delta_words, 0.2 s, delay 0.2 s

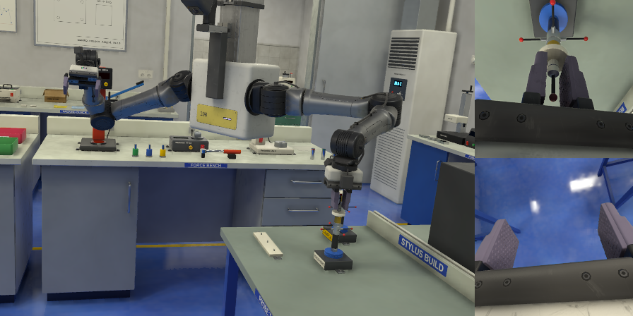R -527 181 1771, 13 57 -81, -98 -4 -18, 94. L 320 404 1375, 0 100 0, 100 0 5, 18. Base. Camera 1384, 2 21 98, 100 -8 0

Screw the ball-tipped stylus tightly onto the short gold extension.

R right 0 L right 0 ccw 52 B500500500
